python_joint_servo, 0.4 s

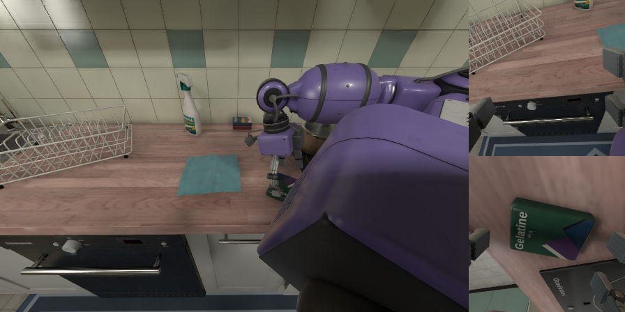R joints -49 74 81 135 -74 104 23, 203 -444 44, -30 1 -95, -2 -100 0, 128. L joints 80 58 2 139 -99 88 26, 504 40 248, 53 -68 -51, -80 -60 -3, 128. Torso joints 350. Camera 168 -76 379, 40 -70 -59, -87 -49 0
right.servo_j([-0.855, 1.285, 1.409, 2.359, -1.293, 1.818, 0.404])
right.gripper.move(0.128)
left.servo_j([1.391, 1.010, 0.036, 2.423, -1.735, 1.536, 0.462])
left.gripper.move(0.128)
torso.move(0.350)

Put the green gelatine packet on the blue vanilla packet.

right.servo_j([-0.853, 1.292, 1.355, 2.361, -1.331, 1.780, 0.403])
right.gripper.move(0.112)
